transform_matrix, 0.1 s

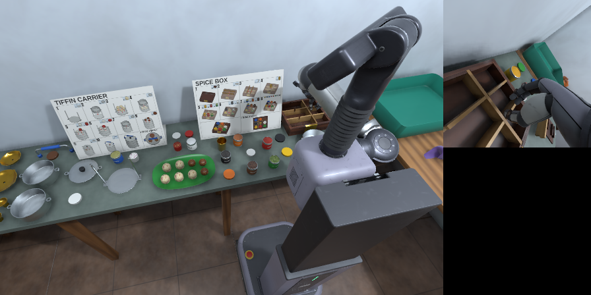R 546 -286 84, -1 0 -100, 13 -99 0, 20, tips 12 23 104, 20 55 105, 5 56 105, -8 34 55. Base. Camera -264 340 916, 62 -11 -78, -20 -98 -2
matrix: 0.991 0.133 -0.010 0.546 0.133 -0.991 -0.005 -0.286 -0.011 0.004 -1.000 0.084; gripper: 0.020; thumb: 0.012 0.023 0.104; index: 0.020 0.055 0.105; middle: 0.005 0.056 0.105; ring: -0.008 0.034 0.055
base: 0.000 0.000 0.000

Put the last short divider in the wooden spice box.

matrix: 0.946 0.325 -0.006 0.523 0.325 -0.946 -0.005 -0.306 -0.007 0.003 -1.000 0.085
